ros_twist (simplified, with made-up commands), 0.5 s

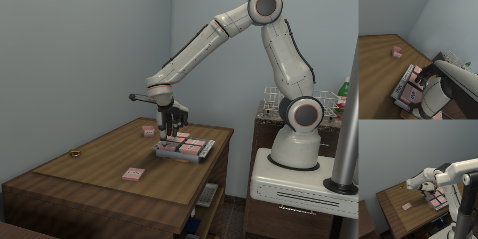R 548 -60 93, 0 -16 -99, 1 -99 16, 67, tips 21 22 177, 34 111 178, 9 111 178, -14 57 93, -30 56 84. Base. Camera 153 1012 459, 30 -92 -25, -95 -32 4

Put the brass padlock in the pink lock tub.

twist: {linear: {x: 0.025, y: 0.010, z: 0.000}, angular: {x: 0.02, y: 0.01, z: 0.18}}
gripper: {position: 0.090}
thumb: {thumb_x: 0.000, thumb_y: -0.027, thumb_z: 0.000}
index: {index_x: 0.000, index_y: 0.027, index_z: 0.000}
middle: {middle_x: 0.000, middle_y: 0.027, middle_z: 0.000}
ring: {ring_x: 0.000, ring_y: 0.000, ring_z: 0.000}
little: {little_x: 0.000, little_y: 0.000, little_z: 0.000}
cmd_vel: {linear: {x: 0.000, y: 0.000}, angular: {z: 0.000}}
